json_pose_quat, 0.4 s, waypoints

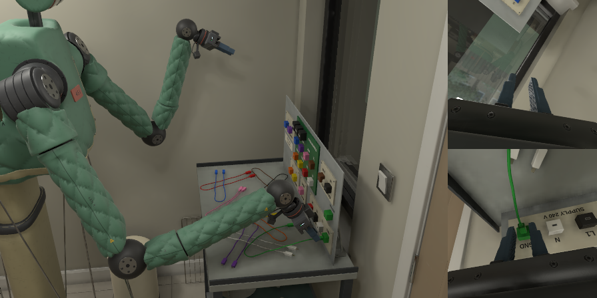R 903 -287 91, 58 0 -81, 0 100 0, 23. L 713 424 541, 88 2 -48, -20 92 -34, 24. Base. Camera 501 -1434 983, 8 90 -44, 99 -10 -2
{"right": {"position": [0.903, -0.287, 0.091], "rotation": [0.306, -0.002, 0.952, -0.001], "gripper": 0.023}, "left": {"position": [0.713, 0.424, 0.541], "rotation": [0.500, -0.178, 0.842, -0.096], "gripper": 0.024}, "base": [0.000, 0.000, 0.000]}

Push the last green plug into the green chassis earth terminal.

{"right": {"position": [0.842, -0.236, 0.115], "rotation": [0.298, -0.022, 0.954, 0.005]}, "left": {"position": [0.711, 0.423, 0.542], "rotation": [0.499, -0.178, 0.843, -0.096]}}
